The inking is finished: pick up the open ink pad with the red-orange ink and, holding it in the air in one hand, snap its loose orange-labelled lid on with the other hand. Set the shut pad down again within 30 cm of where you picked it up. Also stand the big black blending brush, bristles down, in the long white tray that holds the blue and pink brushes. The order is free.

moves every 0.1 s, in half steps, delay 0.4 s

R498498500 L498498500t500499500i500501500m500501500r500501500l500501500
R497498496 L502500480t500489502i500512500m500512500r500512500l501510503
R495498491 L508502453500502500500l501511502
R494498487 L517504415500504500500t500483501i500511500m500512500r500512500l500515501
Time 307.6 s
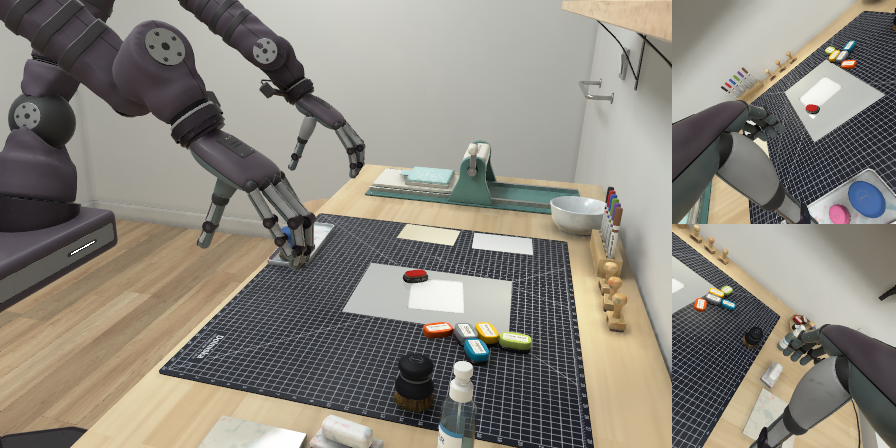C520 R473573428500600500595500468114t515476637i521609641m504609641r487610636l472611618e365474438 L496582558500600500405500532115t515524637i521391641m504391640r487390636l472389618e395477568

R492500483 L524506388500506500500t500486500i500512500m500512500r500512500l500512500
R492500483 L529508369500508498500t500488500i500512500m500512500r500512500l500511500
R490500481 L532508361500508498500t500495500i500510500m500510500r500505500l500505500
R490498481 L532508357500508498500t500498500r500505500l500503500
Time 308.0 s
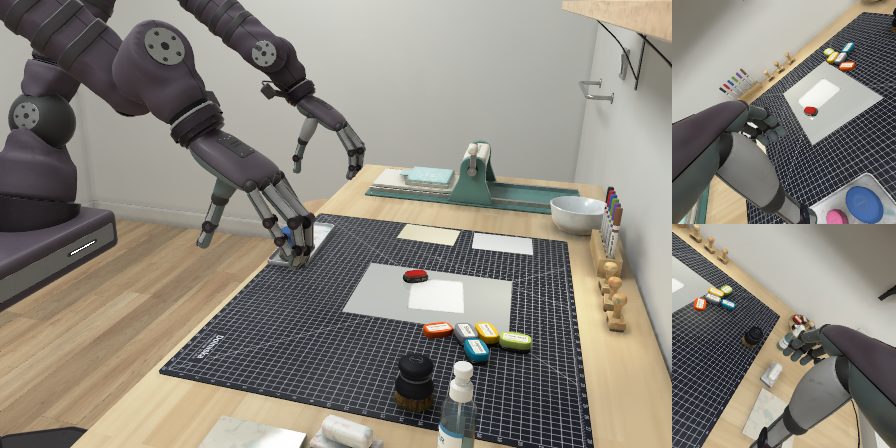C520 R473573427500600500595500468114t515476637i521609641m504609641r487610636l472611618e365474437 L497582554500600500405500532098t515514639i521402641m504402640r487401636l473400621e395477567

R491498477 L532510357t500495501m500501500
R491498477 L532510357500508498500t500488500i500505499m500502499
R489498474 L532510357500508498500t500497501i500502500m500502500
R487498474 L530510357500508500500t500504499i500499500m500501500
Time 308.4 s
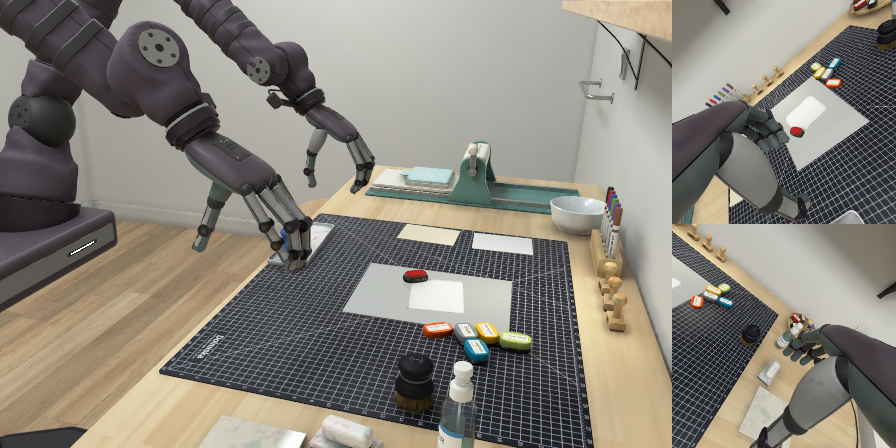C520 R472573425500600500595500468114t515476637i521609641m504609641r487610636l472611618e364474436 L502584533500600500407500536071t515501639i521415641m504415641r488412636l473412621e401478559

R487498472 L530510357500508500500t500507500
R488498470 L530510357m500499500
R488498470 L532510357500508498500
R488498470 L532510357500508498500
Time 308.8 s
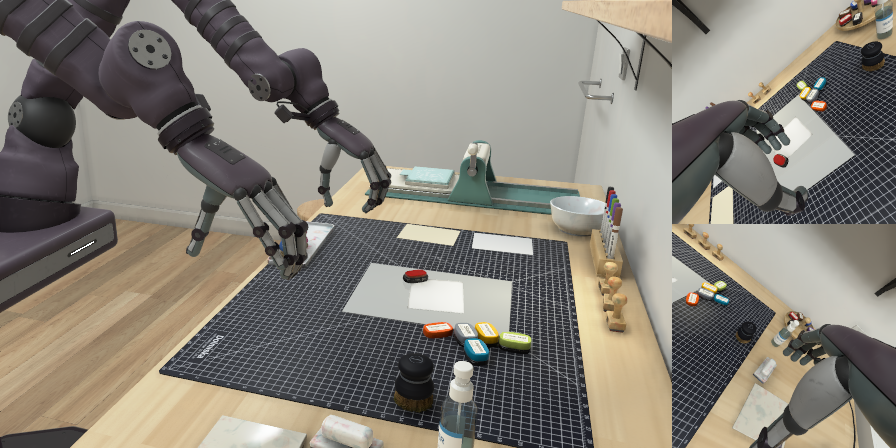C520 R471573421500600500595500468114t515476637i521609641m504609641r487610636l472611618e363474435 L507586510500600500408500540061t515494640i521419640m504417640r488416636l473413621e409480545

R487498472 L532510357500508498500
R487500472 L532512359500506498500
R489500472 L530514359498508498500
R489498474 L530516359498508500500
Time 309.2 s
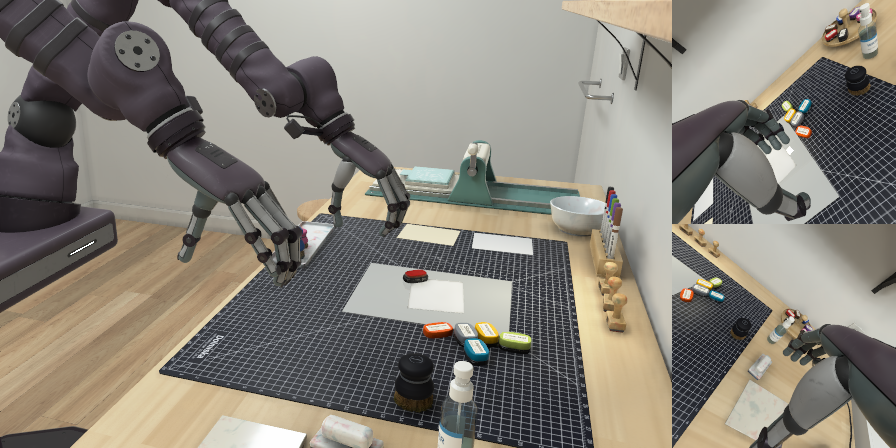C520 R469573416500600500595500468114t515476637i521609641m504609641r487610636l472611618e361474432 L513588487499600500410499543068t515499640i521416640m504417640r488416636l473413621e415485530

R491498477 L532518359498508500500
R491498477 L532520361500508500500
R491498479 L532524361500508498500
R490498481 L531532365498508498500
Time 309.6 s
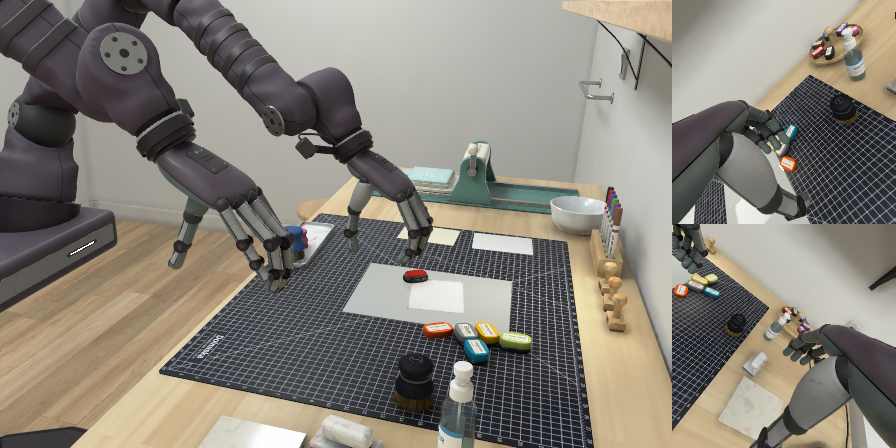C520 R467573411500600500595500468114t515476637i521609641m504609641r487610636l472611618e360474430 L518590464500600501412500547068t515499640i521416640m504417640r488416636l473413621e421493517

R490498483 L530544371498508498500
R492498485 L522560402498508498500
R494498487 L513576441
R495498489 L505568478498504498500
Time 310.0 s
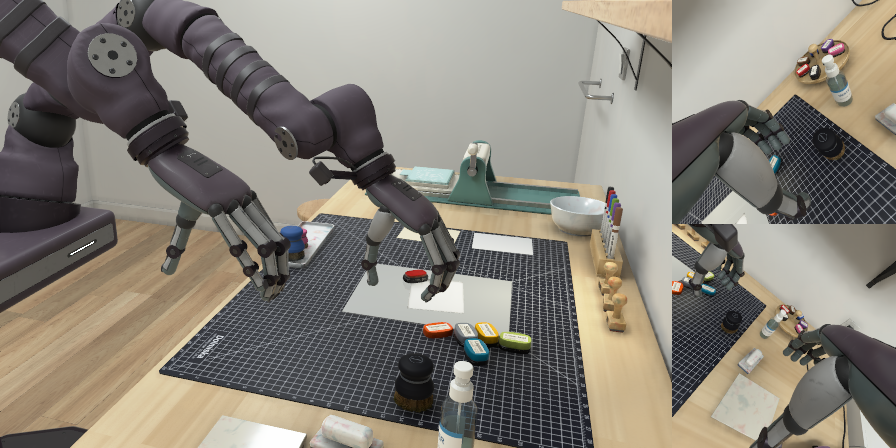C520 R466573407500600500595500468114t515476637i521609641m504609641r487610636l472611618e359474428 L524594441499600501414499551068t515499640i521416640m504417640r488416636l473413621e427507505

L500544496
hold
hold
hold
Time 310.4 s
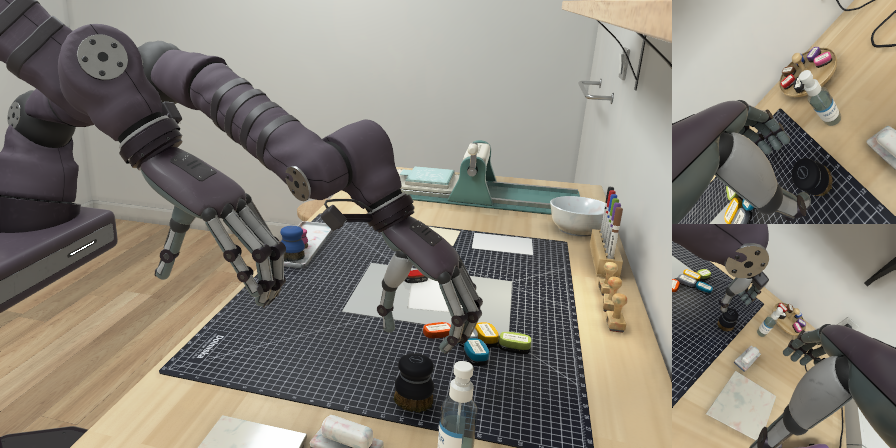C520 R465573405500600500595500468114t515476637i521609641m504609641r487610636l472611618e358474427 L527604426500600501416499555068t515499640i521416640m504417640r488416636l473413621e432527494

hold
hold
hold
R498498504 L498494502
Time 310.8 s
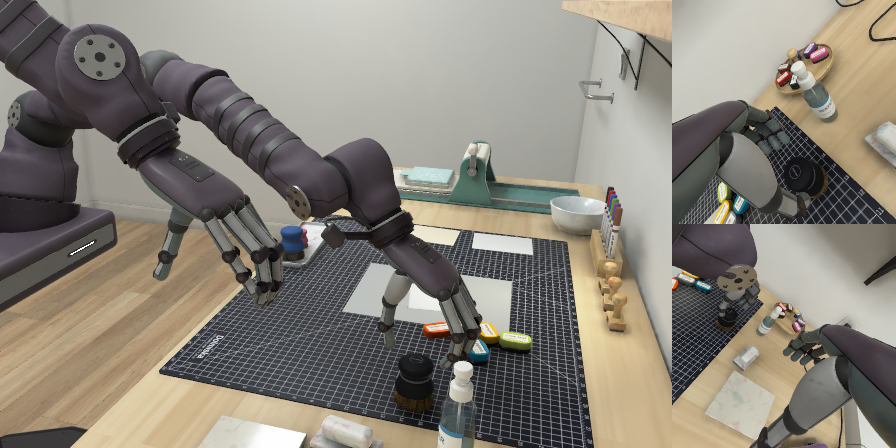C520 R465573404500600500595500468114t515476637i521609641m504609641r487610636l472611618e358474426 L527608425500600500417500555068t515499640i521416640m504417640r488416636l473413621e432531493

R495496505 L496494503
hold
hold
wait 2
L500518504t500499500r500503500l500503500
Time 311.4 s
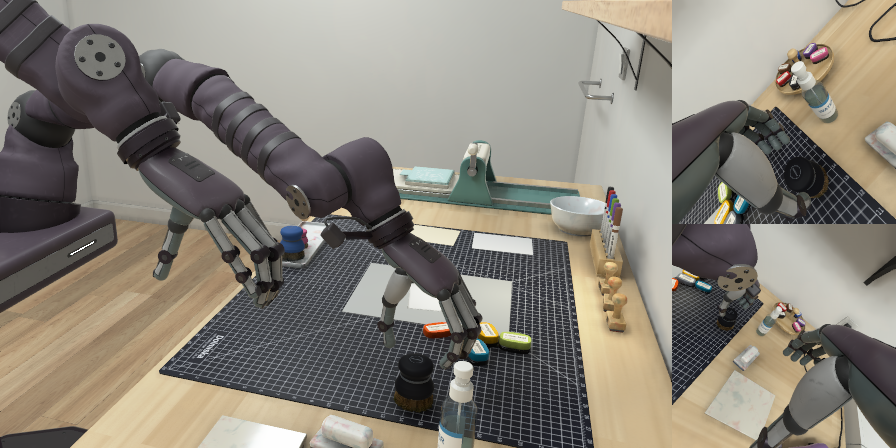C520 R465573404500600500595500468114t515476637i521609641m504609641r487610636l472611618e358474427 L527608425500600500417500555068t515499640i521416640m504417640r488416636l473413621e432530493

L499538508500500502500t500495500i500503500m500501500
L499552508t500497500m500503500
L499550506t500497500i500502500m500501500
L498534504t500502500
Lt500498500i500502500m500501500
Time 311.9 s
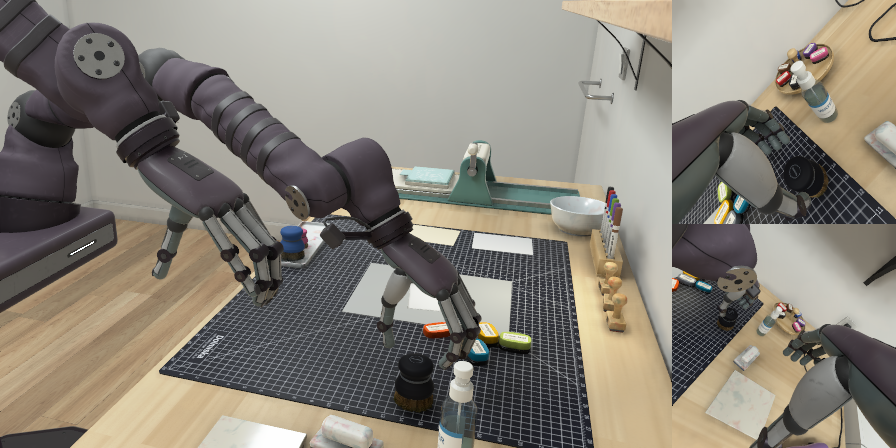C520 R465573404500600500595500468114t515476637i521609641m504609641r487610636l472611618e358474427 L527609426500600500417500555068t515499640i521416640m504417640r488417636l473415621e432530493

Lt500502500i500501500m499500500
Lt500497500i500502500m500502500r500506500l500506500
L498500502t500497500i500505500m500505500r500505500l500505500
Lt500496500r500505500l500505500
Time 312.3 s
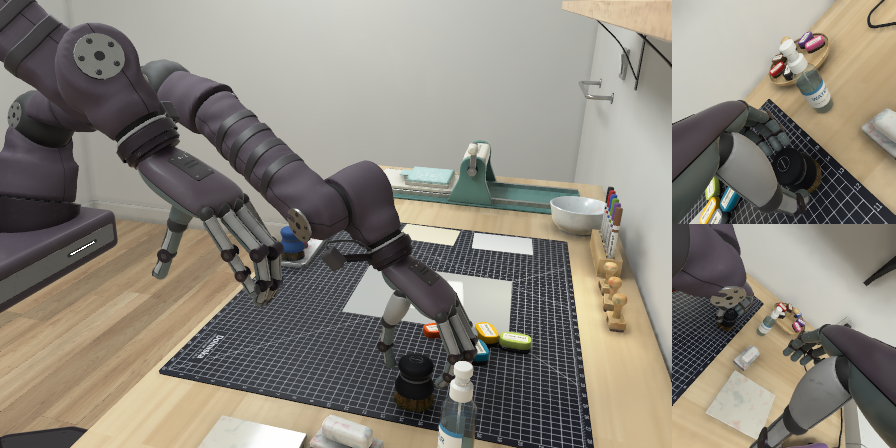C520 R465573404500600500595500468114t515476637i521609641m504609641r487610636l472611618e358474427 L527616426499600500417499555063t515496640i521419641m504418640r488418636l473416621e433534493

Li500505500m500505500r500505500l500505500
Lt500498500i500505500m500505500r500505500l500505500
Lt500498500i500505500m500505500r500505500l500505500
Lt500497499i500505500m500505500r500505500l500505500
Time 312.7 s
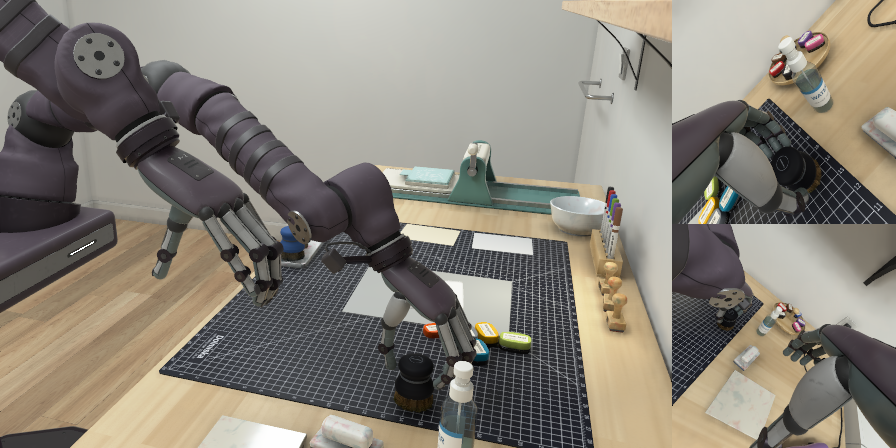C520 R465573404500600500595500468114t515476637i521609641m504609641r487610636l472611618e358474427 L527617426500600500417500555057t515494640i521423641m504422640r488423636l473421621e433534493

Lt500497499i500505500m500505500r500505500l500505500
Lt499497500i500505500m500505500r500505500l500505500
Lt499497500i500505500m500505500r500505500l500505500
Lt500496500i500505500m500505500r500505500l500505500
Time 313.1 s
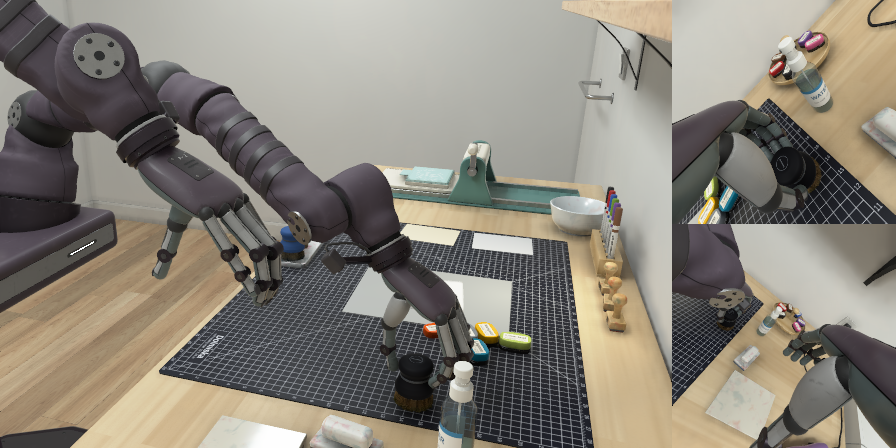C520 R465573404500600500595500468114t515476637i521609641m504609641r487610636l472611618e358474427 L527617426500600500417500555048t516491640i521429641m504428640r488429636l473427621e433535493

Lt501500500i500499500m500505500r500505500l500505500
Lt500497500i500502499m500500499
Lt500493499i500504498m500500499
L498494502t500491499
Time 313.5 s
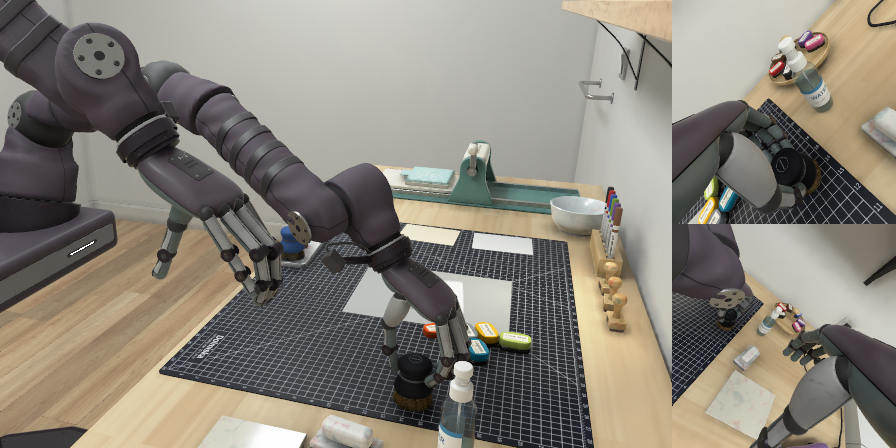C520 R465573404500600500595500468114t515476637i521609641m504609641r487610636l472611618e358474427 L527617426500600500417500555039t515488640i521434641m504434640r488436636l473433621e433535493

L498474502i500504499m500502500
L498448502r500501500l500501500
L498414504i499505499
L497392512m500503499
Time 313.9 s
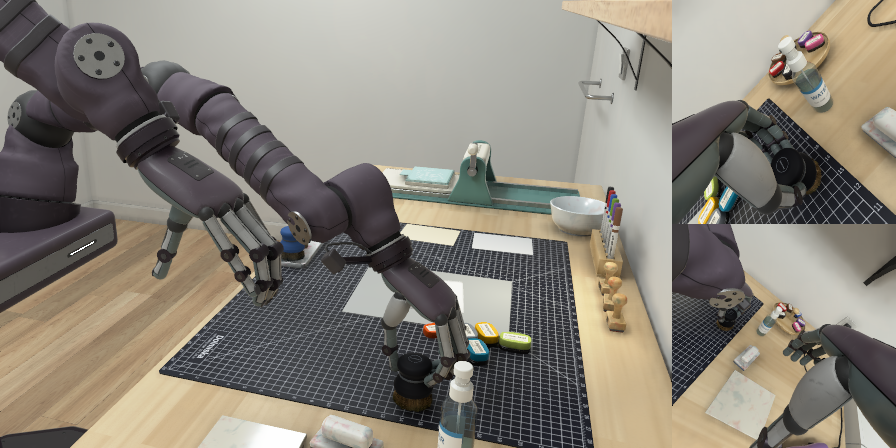C520 R465573404500600500595500468114t515476637i521609641m504609641r487610636l472611618e358474427 L527617426499600500417500555038t515487639i521435640m504434640r488440636l473437621e433535493

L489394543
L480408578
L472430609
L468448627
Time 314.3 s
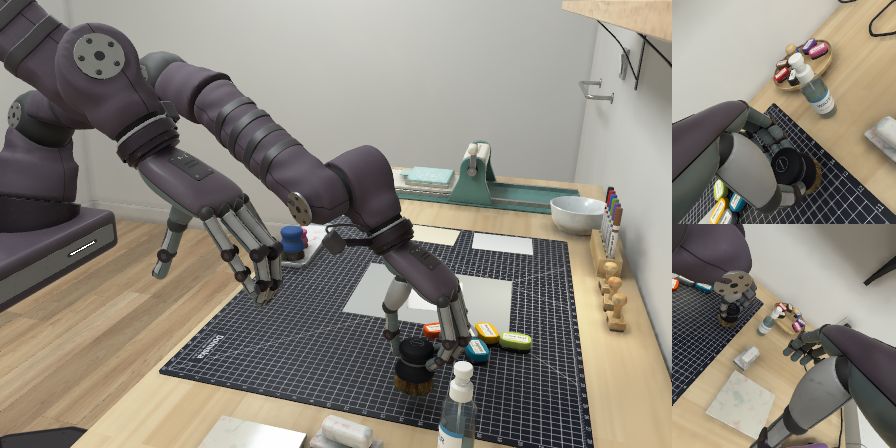C520 R465573404500600500595500468114t515476637i521609641m504609641r487610636l472611618e358474427 L527609426500600500417500555038t515487639i521435640m504434641r488441636l473438621e433531493

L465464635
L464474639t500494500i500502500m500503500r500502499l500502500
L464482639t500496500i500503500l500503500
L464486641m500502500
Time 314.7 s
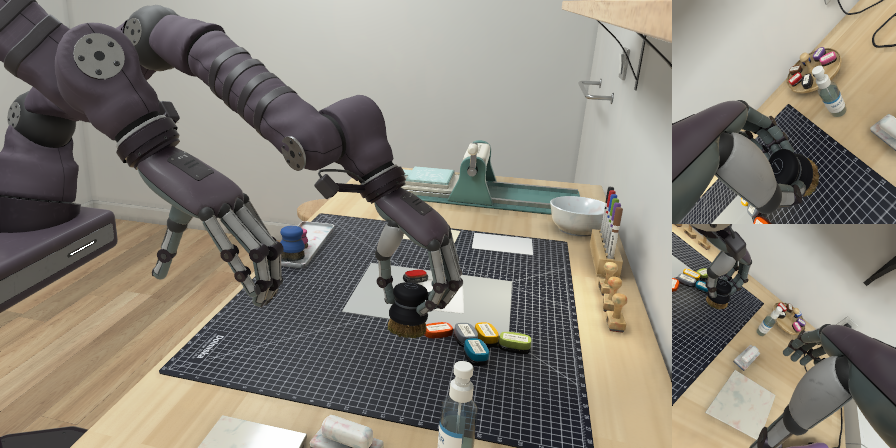C520 R465573404500600500595500468114t515476637i521609641m504609641r487610636l472611618e358474427 L525594438500600500417500555034t516485639i520438640m504435640r487440636l473438621e430515501

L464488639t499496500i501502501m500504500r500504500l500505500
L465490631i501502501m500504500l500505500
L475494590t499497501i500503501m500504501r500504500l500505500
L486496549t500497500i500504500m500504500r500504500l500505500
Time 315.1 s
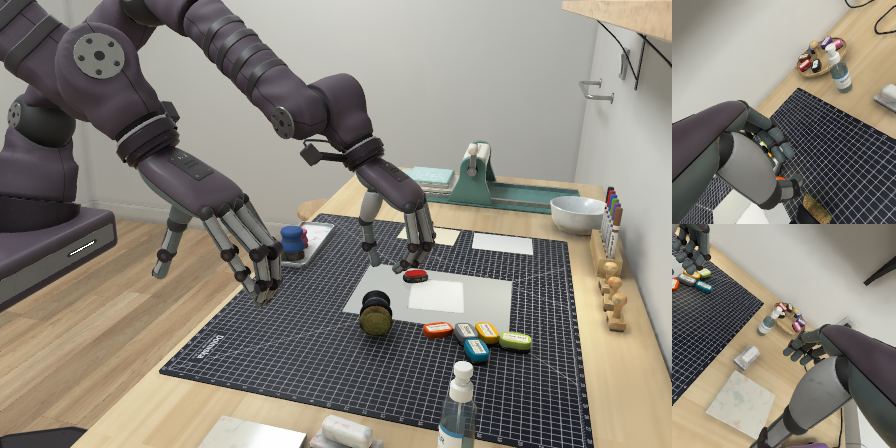C520 R465573404500600500595500468114t515476637i521609641m504609641r487610636l472611618e358474427 L519590460500600500417500555023t516478639i520441639m504439640r487441635l473440621e425498515

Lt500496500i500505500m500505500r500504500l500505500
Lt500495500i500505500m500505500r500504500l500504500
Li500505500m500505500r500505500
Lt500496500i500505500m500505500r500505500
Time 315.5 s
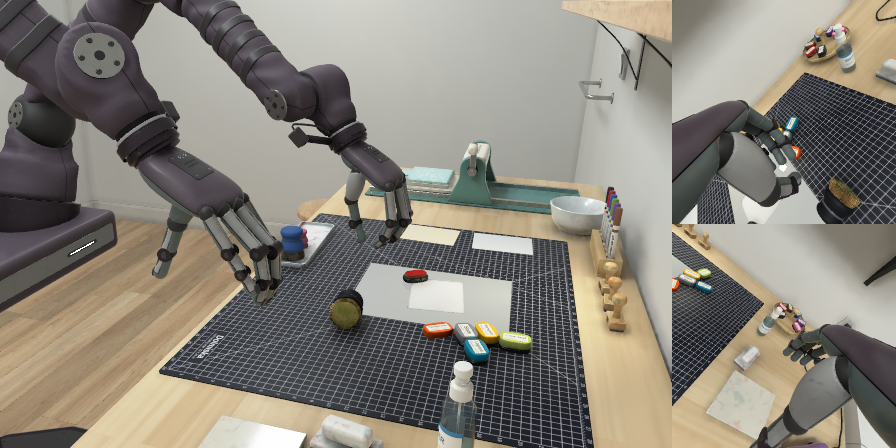C520 R465572405500600500595500468114t515476637i521609641m504609641r487610636l472611618e358474426 L515589479500600500417500555016t515474639i521444641m504443641r487446636l473446621e421490529

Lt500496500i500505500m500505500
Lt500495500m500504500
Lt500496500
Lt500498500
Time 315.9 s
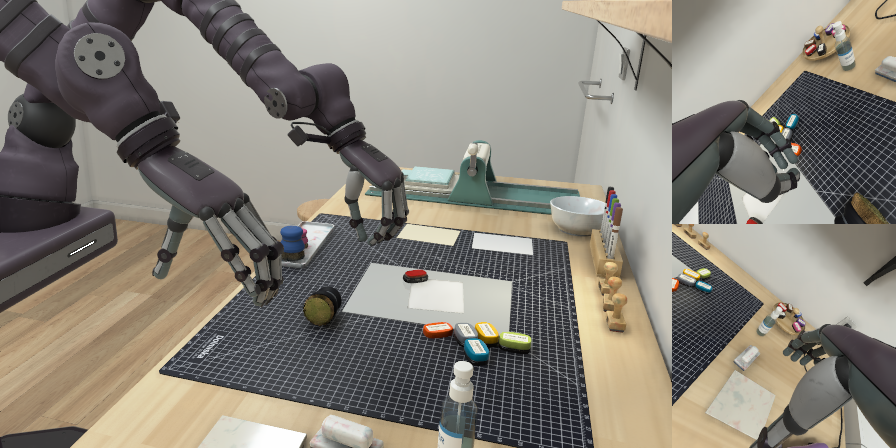C520 R465573404500600500595500468114t515476637i521609641m504609641r487610636l472611618e358474427 L515589480500600500417500555005t515469639i521451641m504450640r487451636l473451621e420489530

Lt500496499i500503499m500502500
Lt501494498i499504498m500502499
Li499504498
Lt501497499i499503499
